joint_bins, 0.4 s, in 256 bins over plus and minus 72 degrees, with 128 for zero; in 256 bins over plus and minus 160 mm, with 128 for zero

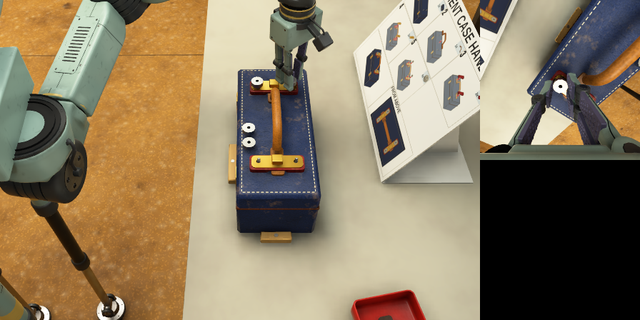R joints -75 107 73 93 71 105 34, 677 214 971, 0 0 -100, -84 -54 0, 22. Torso joints 576. Base. Camera 521 -524 1639, 4 62 -78, 100 -8 -1

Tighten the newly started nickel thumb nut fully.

128 128 128 128 128 128 212 36 127 128 128 128
